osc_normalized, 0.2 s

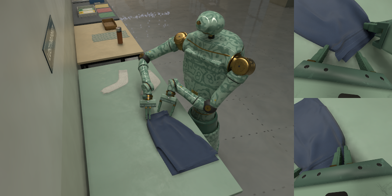R 514 -75 846, 44 57 -70, 79 -61 0, 8. L 386 -53 836, 61 27 -74, 40 -92 0, 85. Base. Camera 1080 705 1791, -46 -63 -63, -79 61 -3

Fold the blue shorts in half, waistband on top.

[0.000, 0.000, 0.000, 0.000, 0.000, 0.000, 0.89, 0.000, 0.001, -0.003, 0.000, 0.000, 0.000, -0.55, 0.000, 0.000, 0.000]
